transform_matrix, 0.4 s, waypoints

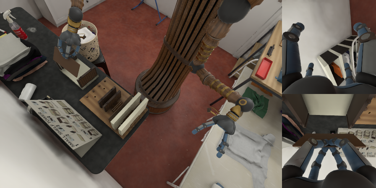R 775 -330 997, 57 15 -81, 36 84 41, 6, tips 0 -13 178, 12 -1 178, -1 13 178, -13 1 178. L 380 662 1001, 81 14 -57, -40 -59 -71, 195, tips 0 110 179, 110 0 179, 0 -110 179, -110 0 179. Base. Camera 823 462 1803, -34 -29 -90, -80 60 10
right matrix: -0.741 0.360 0.567 0.775 0.523 0.839 0.150 -0.330 -0.422 0.408 -0.810 0.997; gripper: 0.006; thumb: 0.000 -0.013 0.178; index: 0.012 -0.001 0.178; middle: -0.001 0.013 0.178; ring: -0.013 0.001 0.178
left matrix: 0.436 -0.397 0.808 0.380 -0.797 -0.587 0.142 0.662 0.417 -0.706 -0.572 1.001; gripper: 0.195; thumb: 0.000 0.110 0.179; index: 0.110 0.000 0.179; middle: 0.000 -0.110 0.179; ring: -0.110 0.000 0.179
base: 0.000 0.000 0.000

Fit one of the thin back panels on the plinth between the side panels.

right matrix: -0.739 0.359 0.570 0.777 0.522 0.840 0.149 -0.342 -0.425 0.408 -0.808 0.976; gripper: 0.000; thumb: -0.001 -0.002 0.172; index: -0.004 0.004 0.169; middle: 0.004 -0.002 0.169; ring: 0.002 -0.006 0.169
left matrix: 0.437 -0.397 0.807 0.380 -0.797 -0.587 0.143 0.663 0.417 -0.706 -0.573 1.000
